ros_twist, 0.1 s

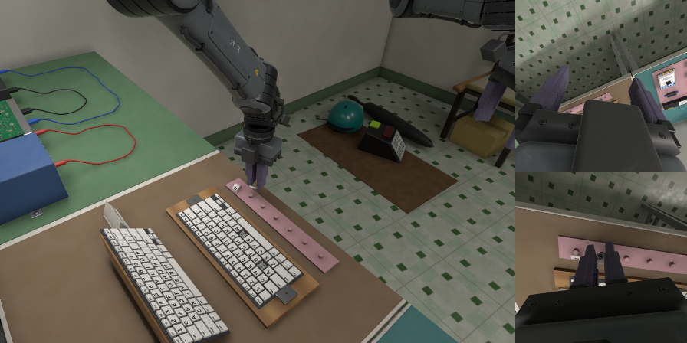R 115 -256 29, 2 -4 -100, 93 36 0, 15. L 462 9 248, 1 -10 -100, 77 -63 7, 94. Base. Camera 595 -657 569, -59 50 -63, 63 77 2

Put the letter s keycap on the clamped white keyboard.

right_twist: {linear: {x: 0.025, y: -0.003, z: 0.005}, angular: {x: 0.10, y: 0.05, z: -0.73}}
right_gripper: {position: 0.011}
left_twist: {linear: {x: 0.000, y: 0.000, z: 0.000}, angular: {x: 0.00, y: 0.00, z: 0.00}}
left_gripper: {position: 0.094}
cmd_vel: {linear: {x: 0.000, y: 0.000}, angular: {z: 0.00}}
